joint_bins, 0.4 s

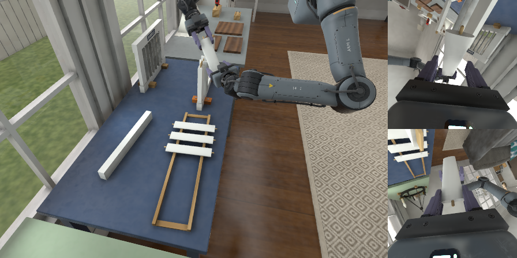R joints 88 10 -102 77 -35 50 69, 426 157 369, -53 69 -49, -85 -45 28, 47. L joints -30 44 16 118 -52 28 45, 362 232 296, 43 -89 -16, 84 45 -29, 65. Torso joints 527. Base. Camera 286 1113 767, 14 -71 -68, -98 -20 0

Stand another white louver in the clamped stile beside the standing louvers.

128 155 134 180 119 67 156 101 95 128 165 126 126 119 134 178 128 128 128 128
